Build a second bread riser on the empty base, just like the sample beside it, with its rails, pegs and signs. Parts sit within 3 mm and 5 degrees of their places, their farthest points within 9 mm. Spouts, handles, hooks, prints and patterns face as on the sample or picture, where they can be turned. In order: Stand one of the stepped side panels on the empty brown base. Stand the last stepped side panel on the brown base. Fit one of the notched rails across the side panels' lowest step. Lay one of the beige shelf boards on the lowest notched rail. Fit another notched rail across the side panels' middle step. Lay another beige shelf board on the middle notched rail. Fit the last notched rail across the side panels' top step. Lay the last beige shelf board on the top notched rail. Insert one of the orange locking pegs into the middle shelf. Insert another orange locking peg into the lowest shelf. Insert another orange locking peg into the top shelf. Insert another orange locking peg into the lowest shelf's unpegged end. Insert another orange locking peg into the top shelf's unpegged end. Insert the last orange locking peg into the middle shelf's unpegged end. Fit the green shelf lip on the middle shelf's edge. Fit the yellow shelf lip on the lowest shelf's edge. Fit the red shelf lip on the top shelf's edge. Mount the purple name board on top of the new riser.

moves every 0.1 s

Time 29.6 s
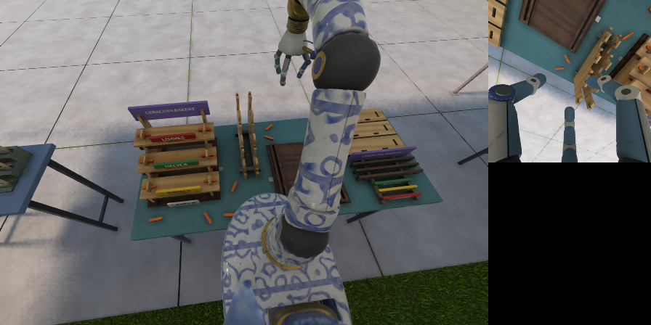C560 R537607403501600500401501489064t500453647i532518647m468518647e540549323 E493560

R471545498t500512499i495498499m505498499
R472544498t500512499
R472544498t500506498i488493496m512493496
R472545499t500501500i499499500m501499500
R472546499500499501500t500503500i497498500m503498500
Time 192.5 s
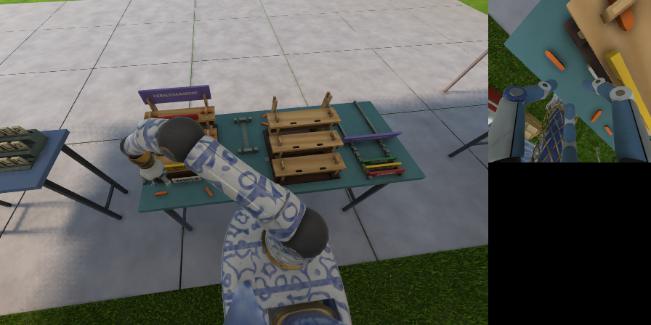C558 R405686343500600500586500552043t500470647i526515647m474515647e465580327 E493560

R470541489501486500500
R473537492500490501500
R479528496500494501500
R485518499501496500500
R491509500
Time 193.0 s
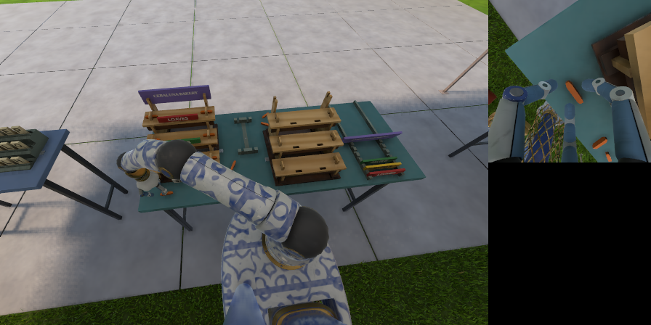C558 R396700339500600501577500564043t500470647i526515647m474515647e458597325 E493560

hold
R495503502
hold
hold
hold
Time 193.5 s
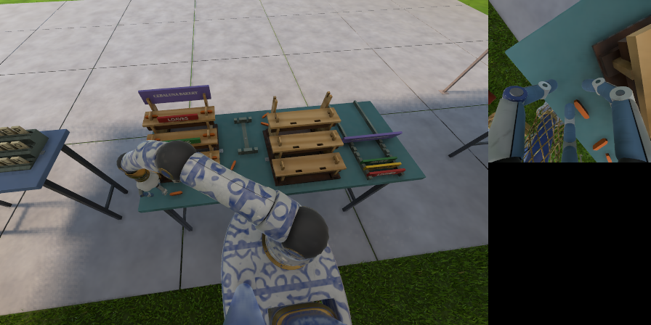C558 R396700339499600501577500563043t500470647i526515647m474515647e458598324 E493560

R498502502500496500500
R501502502500492500500
R503501502500489500500
R503501501500486499500
R504502501499483499500
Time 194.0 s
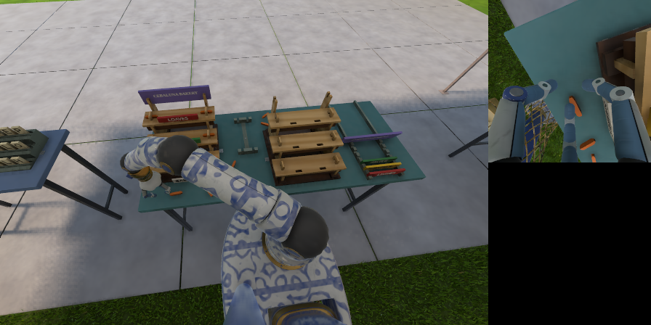C558 R399700339499600501566500575043t500470647i526515647m474515647e459595326 E493560

R504502502499481499500
R505501503500477499500
R506502502500473499500e506464487
R507503502500472500500
R507503503500472500500
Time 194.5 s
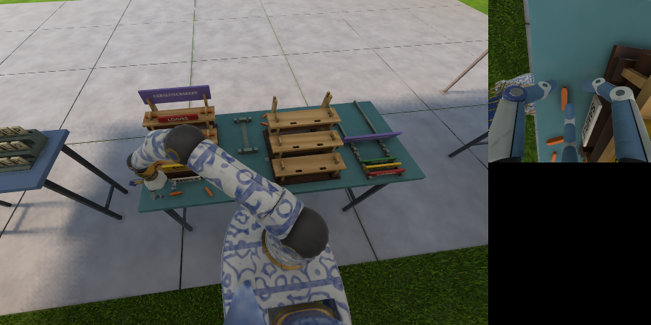C558 R404700340499600501527499596043t500470647i526515647m474515647e463592331 E493560

R505502503500475499500
R504502503500479499500
R504503503499483499500
R503503502499486499500
R502504502500488499500
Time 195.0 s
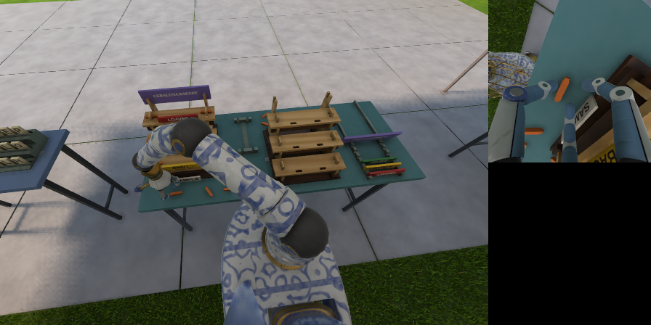C558 R409700341500600501490499599043t500470647i526515647m474515647e467590335 E493560

R502503503500491500500
R500502502500495500500
hold
hold
hold
hold
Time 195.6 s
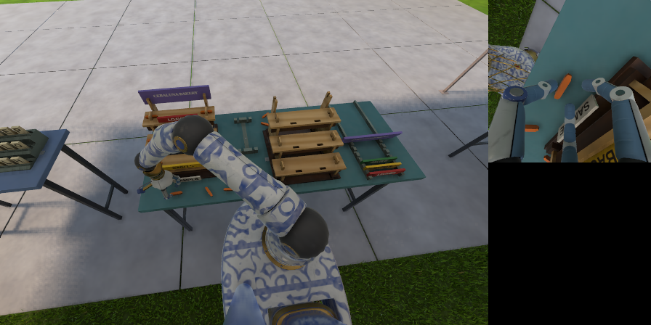C558 R411700341500600501481499598043t500470647i526515647m474515647e468589336 E493560

hold
R495502501
R494503501
hold
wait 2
R500502501500499499500
